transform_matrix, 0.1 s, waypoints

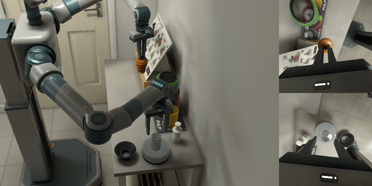R 587 -386 176, 0 0 -100, -99 -13 0, 78. L 578 61 317, -1 1 -100, -93 -37 1, 15. Base. Camera 354 -1388 1242, 11 77 -63, 99 -14 0
right matrix: 0.132 -0.991 -0.003 0.587 -0.991 -0.132 0.001 -0.386 -0.001 0.003 -1.000 0.176; gripper: 0.078
left matrix: 0.367 -0.930 -0.011 0.578 -0.930 -0.367 0.009 0.061 -0.012 0.007 -1.000 0.317; gripper: 0.015
base: 0.000 0.000 0.000

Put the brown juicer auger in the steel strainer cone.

right matrix: 0.132 -0.991 -0.003 0.587 -0.991 -0.132 0.002 -0.385 -0.002 0.002 -1.000 0.177
left matrix: 0.383 -0.924 0.004 0.617 -0.924 -0.383 0.002 0.023 0.000 -0.004 -1.000 0.362; gripper: 0.000
